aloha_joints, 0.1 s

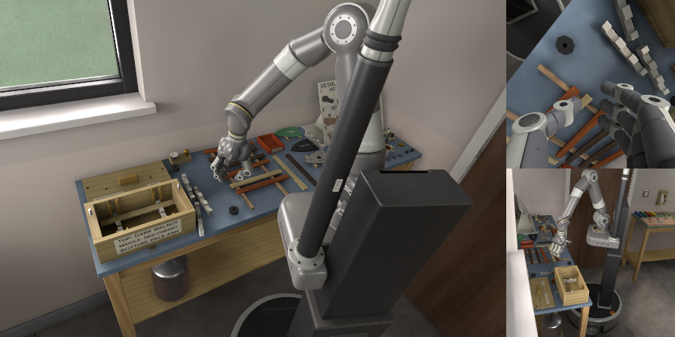R joints -27 19 19 128 -25 34 -15, 374 299 104, 9 4 -100, 42 91 8, 26, tips 0 -26 176, 30 24 178, 0 24 178, -30 24 178. Torso joints 820. Base. Camera -500 416 866, 75 -17 -63, -13 -99 11
[-0.471, 0.326, 0.339, 2.239, -0.437, 0.601, -0.261, 0.17, 0.000, -0.026, 0.176, 0.030, 0.024, 0.178, 0.000, 0.024, 0.178, -0.030, 0.024, 0.178, 0.820, 0.000, 0.000, 0.000]

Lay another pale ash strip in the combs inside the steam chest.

[-0.443, 0.349, 0.304, 2.218, -0.399, 0.629, -0.205, 0.17, 0.000, -0.025, 0.176, 0.030, 0.023, 0.178, 0.000, 0.024, 0.178, -0.030, 0.023, 0.178, 0.820, 0.000, 0.000, 0.000]
